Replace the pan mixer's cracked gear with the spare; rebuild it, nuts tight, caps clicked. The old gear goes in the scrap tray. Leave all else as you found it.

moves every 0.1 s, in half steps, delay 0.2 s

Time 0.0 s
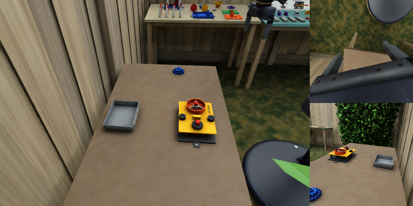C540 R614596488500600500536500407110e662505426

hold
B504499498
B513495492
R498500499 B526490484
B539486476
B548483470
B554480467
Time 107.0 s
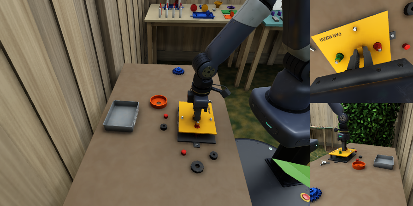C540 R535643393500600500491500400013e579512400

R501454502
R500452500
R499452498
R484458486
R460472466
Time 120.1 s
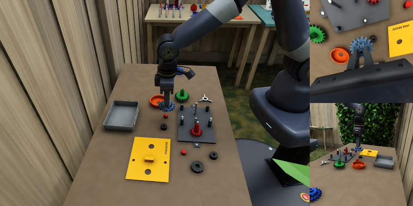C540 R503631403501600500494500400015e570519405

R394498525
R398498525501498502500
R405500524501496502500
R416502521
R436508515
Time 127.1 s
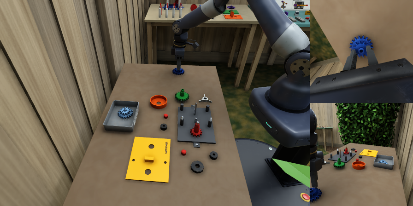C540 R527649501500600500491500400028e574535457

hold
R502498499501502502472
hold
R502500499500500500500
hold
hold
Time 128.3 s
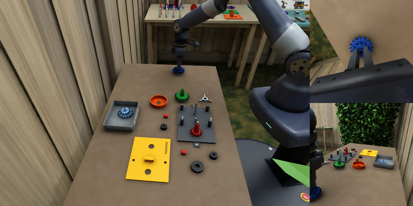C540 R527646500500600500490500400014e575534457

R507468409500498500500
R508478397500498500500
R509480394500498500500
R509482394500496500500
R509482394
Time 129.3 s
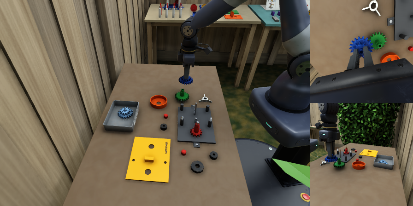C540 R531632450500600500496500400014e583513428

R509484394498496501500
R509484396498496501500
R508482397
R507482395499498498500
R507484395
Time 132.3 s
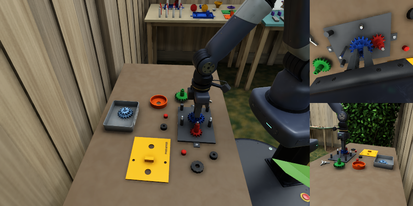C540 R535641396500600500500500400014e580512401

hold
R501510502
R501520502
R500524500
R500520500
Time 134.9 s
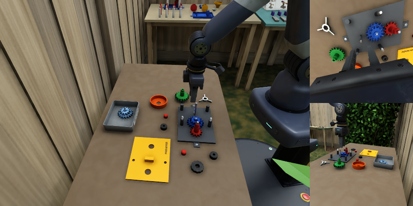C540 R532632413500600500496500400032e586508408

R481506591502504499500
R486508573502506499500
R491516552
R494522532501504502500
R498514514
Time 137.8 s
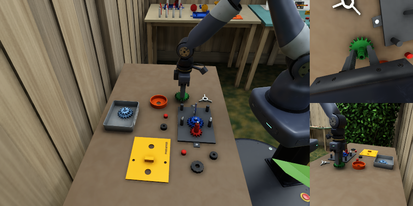C540 R526648439500600500490500400031e571520425

R502498499
hold
hold
R500490500
R502476499
R504458491
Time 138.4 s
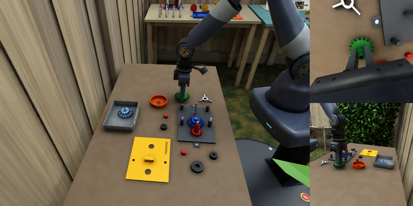C540 R526648439500600500490500400019e571520425

R510444475
R516436456
R522438437
R527442425
R529444420
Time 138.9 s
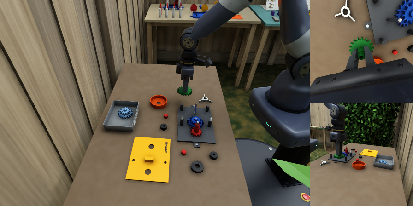C540 R528635432500600500490500400019e579513420

R529450425
R525458431
R521480444
R512514462
R506532481
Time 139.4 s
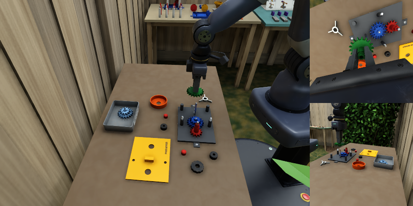C540 R535622413500600500490500400019e594505409

R503532494
R502520499
R501508502
hold
hold
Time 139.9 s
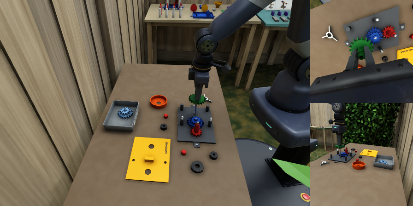C540 R537629409500600500490500400019e591506408

hold
R500504500
R500508500
R500510500
R500508500
R500506500
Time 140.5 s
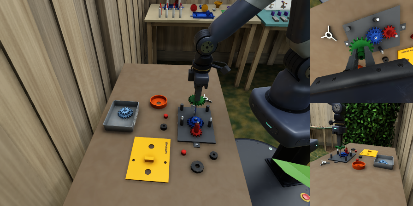C540 R537630409500600500490500400019e590507408

hold
hold
hold
R502512499
R502526499
R502534499
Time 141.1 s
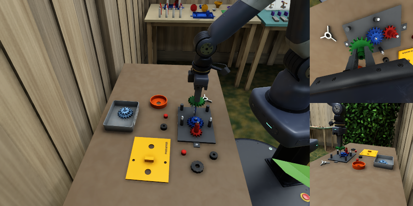C540 R537631409500600500490500400019e589507408

R502534499
R503534501
R503534501
R502532499
R502526499
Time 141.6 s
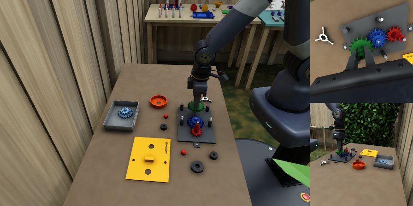C540 R537640409500600500490500400019e582510408

R502518499
R502514499
R502508499
hold
hold
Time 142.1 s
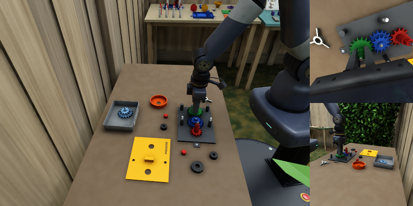C540 R537647409500600500490500400019e576514408

R502500499500500500513
hold
hold
R501498502
R501496502
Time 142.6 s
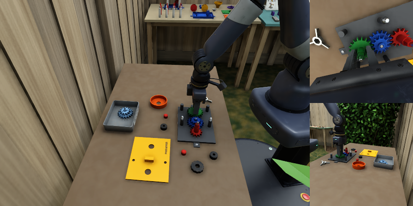C540 R537647409500600500490500400032e576514408

R501480502
R500462500
R500444500
R498434496500500500495
R486436482
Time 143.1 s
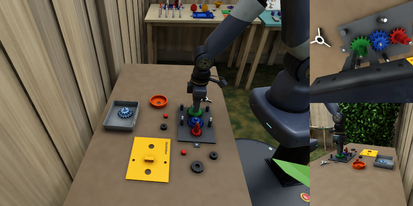C540 R537641409500600500490500400032e582510408

R467448463
R449480441
R436506423
R431520419
R430522417
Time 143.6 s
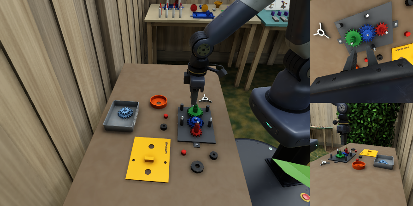C540 R528630399500600500490500400027e583510402

R431522419
R430520417
R430520417
R430520417
R432520420
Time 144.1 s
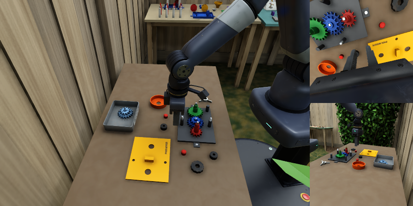C540 R509635376500600501490501400027e568522391

R436518425
R446518435
R456518446
R470520464
R482522478
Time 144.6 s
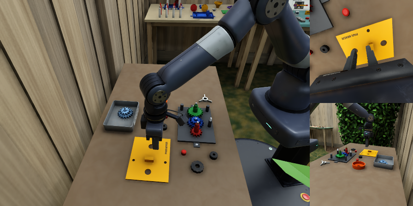C540 R492641356500600501490501400027e557537380

R491514491
hold
R501498502
hold
hold
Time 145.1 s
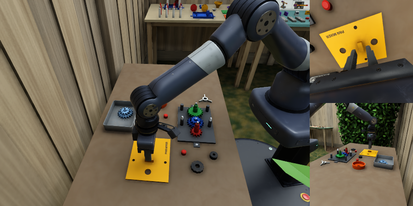C540 R488645351500600500490500400027e555542378

hold
hold
R502496504
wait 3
R502512504
R500524504
R502530504
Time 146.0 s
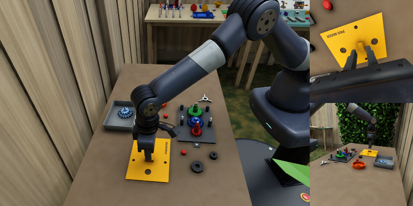C540 R488644351500600500490500400027e555542378

R501528502
R501524502
R501516502
R503508501
hold
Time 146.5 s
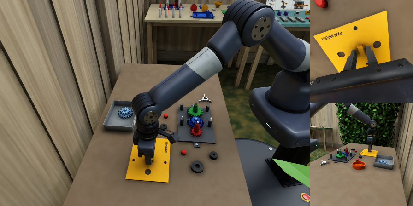C540 R488652352500600500490500400027e553545378

hold
R501498502
R501498502500498500473
hold
R501498502500500500500
hold
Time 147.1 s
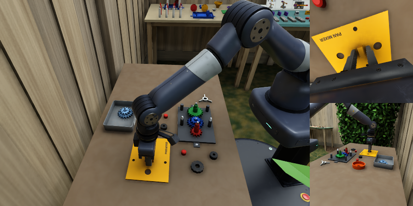C540 R488653352500600500491500400021e552546377

hold
hold
R501496502
R501482502
R501464502
R507446505
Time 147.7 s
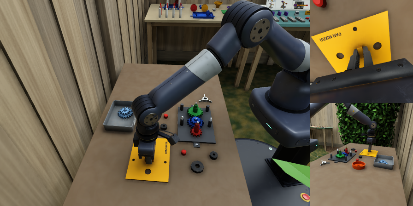C540 R488653352500600500491500400013e552546377

R515436512
R537440533
R559452553
R571462564
R574472565
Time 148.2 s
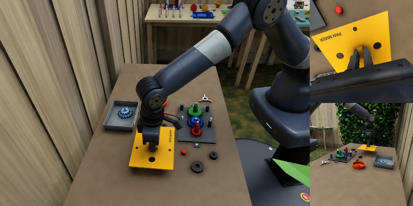C540 R496638358500600500491500400013e561532383

R575474567
R575474567
R578474568
R578474568
R576474569
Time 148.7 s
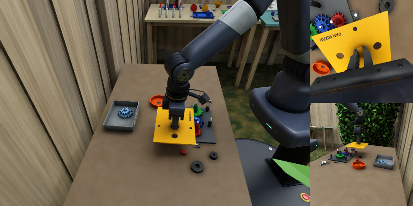C540 R514632374500600500491500400013e572518391

R572478566
R565498556
R553518547
R533536528
R512544510
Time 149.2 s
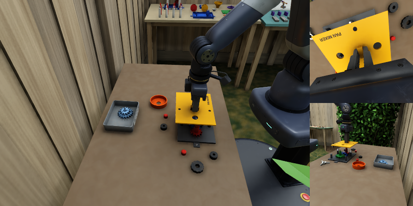C540 R533629391500600500491500400013e588508400

R501542502
R500530500
R501514502
hold
hold
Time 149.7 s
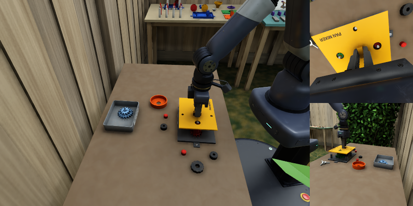C540 R535639393500600500491500400013e582510400

hold
R502504499
R502508499
R502510499
R500510500
R501510502
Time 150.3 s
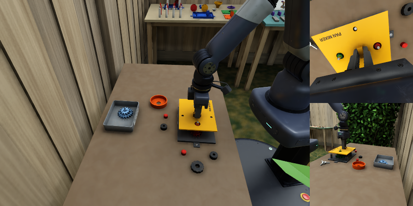C540 R535640393500600500491500400013e581511400

R501508502
R501504502
hold
hold
R503502501
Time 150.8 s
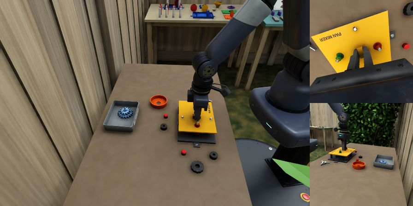C540 R535642393500600500491500400013e579512400

R502506499
R500506500
hold
hold
hold
R501500502500500500514
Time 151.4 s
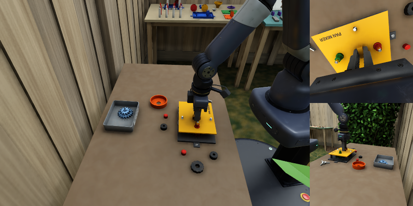C540 R535643393500600500491500400013e578513400

hold
hold
hold
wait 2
R502490499
R502472499
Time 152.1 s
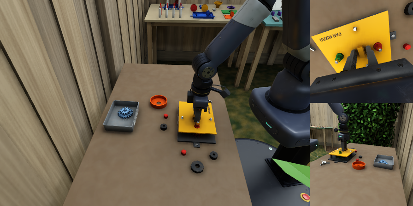C540 R535644393500600500491500400027e578513400

R502454499500496500511
R503440496500488500500
R509448473500472500500
R517476437500448500500
R524504411500430500500
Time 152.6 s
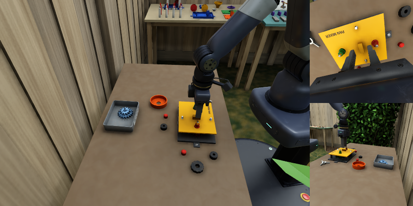C540 R535635393500600500495500400038e585509401

R527520403499420498500
R528528402499412498500
R527530405498412501500
R521530419498422501500
R517534437497432499500
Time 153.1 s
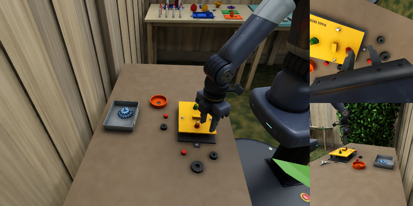C540 R542636368500600501563501423038e587510387

R511538461497452499500
R505538484500478500500
R502528499500494500500
R501514502
R501502502
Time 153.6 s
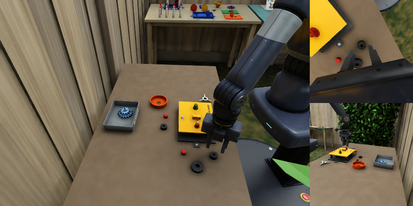C540 R545646356500600501590500457038e582516379

hold
hold
R501510502
R501522502
R501528502
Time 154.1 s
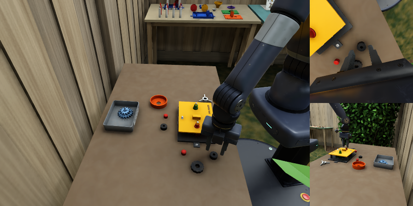C540 R545647356500600500590500457038e581516378

R501526502
R501522502
R501516502
hold
hold
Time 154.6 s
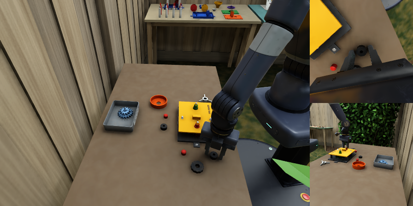C540 R545654356500600500590500457038e577520376

hold
R501498502498502501462
hold
R500500500500500500500
R500500500
hold
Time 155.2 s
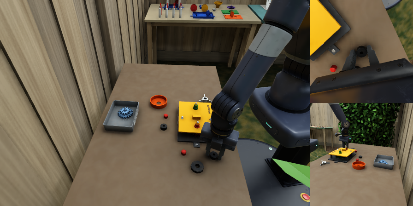C540 R545654356500600500590500456027e577520376

hold
R501492502
R501476502500496500500
R501460511500486500500
R503448528500472500500
R506446551500460500500
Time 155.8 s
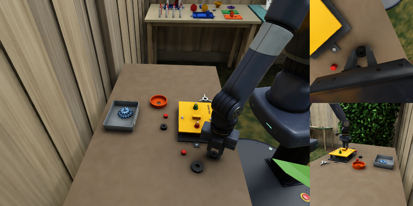C540 R545652356500600500591500458025e578519377

R509450574500450500500
R512458588500444500500
R511462591500440500500
R509468588500440500500
R508474581502442499500
